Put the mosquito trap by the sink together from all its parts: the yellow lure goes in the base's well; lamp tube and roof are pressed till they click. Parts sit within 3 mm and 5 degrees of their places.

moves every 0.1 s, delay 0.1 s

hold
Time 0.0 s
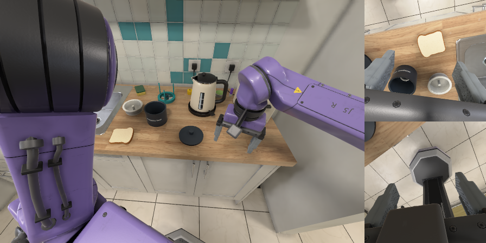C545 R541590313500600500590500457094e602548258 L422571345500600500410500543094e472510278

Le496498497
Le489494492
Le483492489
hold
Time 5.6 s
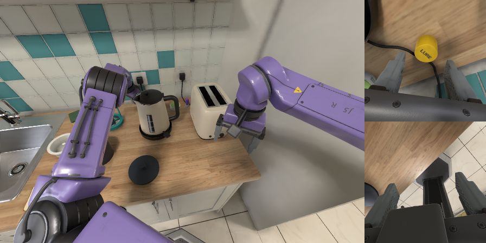C545 R541590313500600500590500457094e602548258 L434631414516596523417500556062e450548327

L500523501
L500515500
hold
hold
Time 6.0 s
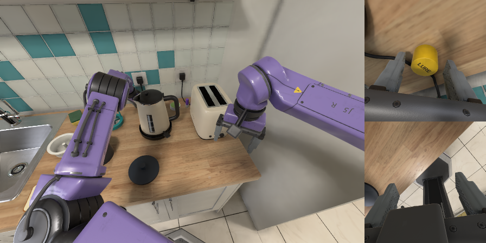C545 R541590313500600500590500457094e602548257 L435638415516596523417500556062e450552328

hold
hold
L500500500500500500473
hold
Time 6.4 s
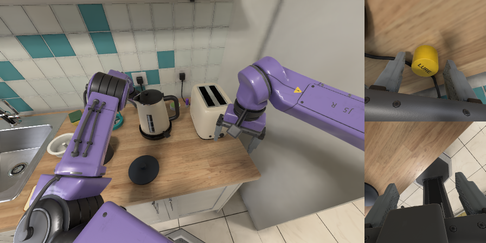C545 R541590313500600500590500457094e602548258 L435638415516596523417500556062e450552329

hold
hold
L500498500
L500486500500500501494
L500472499
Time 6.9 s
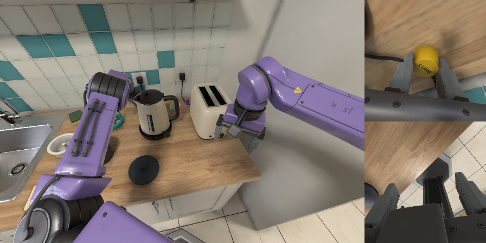C545 R541590313500600500590500457094e602548258 L435638415516596523417500556039e450552329

L498458493e505474489
L495450486500499500500e506467485
L491448478500496500500
L489451471500493500500
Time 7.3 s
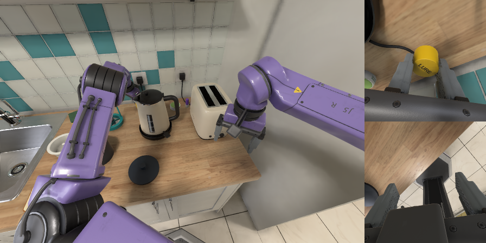C545 R541590313500600500590500457094e602548257 L434626413515596523417499555038e451544325

L486458464499491500500
L483464458499490500500
L481471453499490500500
L480478450499490500500e510468466
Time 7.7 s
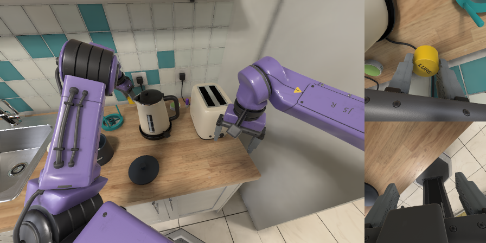C545 R541590313500600500590500457094e602548258 L429610401513596525412499547038e454529315

L479485447499490500500e510473467
L478491446499490500500e509476468
L478497445499490500500e507479469
L478500445499490500500e506482471
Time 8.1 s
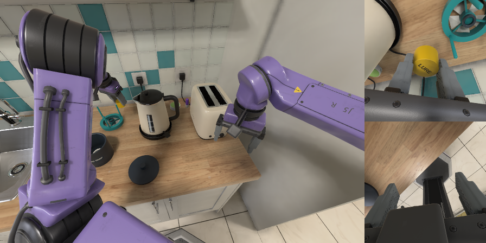C545 R541590313500600500590500457094e602548258 L422603383509596526407499536038e457518303

L478504445499490500500e505485473
L478505445499490500500e504487475
L478507445500490500500e503489476
L478508445500491500500e507493481
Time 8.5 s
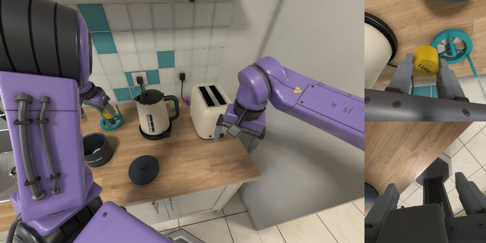C545 R541590313500600500590500457094e602548258 L414604363506596527403500524038e459512292

L478508446499491500500e510496486
L479507448499491500500e509497489
L482506455499491500500e509499493
L486505463499493501500e509501498
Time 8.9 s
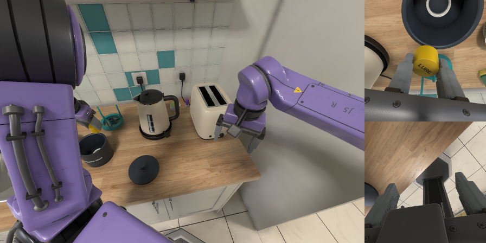C545 R541590313500600500590500457094e602548258 L406607344504596528401500513038e461509286

L491504477499496501500e508502502
Le504502502
hold
hold
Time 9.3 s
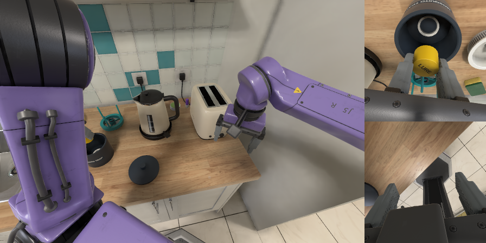C545 R541590313500600500590500457094e602548258 L402608334501596528400500506038e464510286

hold
L499513499500500499500
L499528499
L499541500e475503519
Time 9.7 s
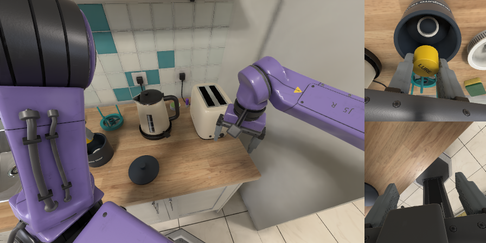C545 R541590313500600500590500457094e602548258 L402609334501596527400500506038e463510286

L499545501e472505521
L499545500e470506521
L500540499e470507518
L501530498e475506513
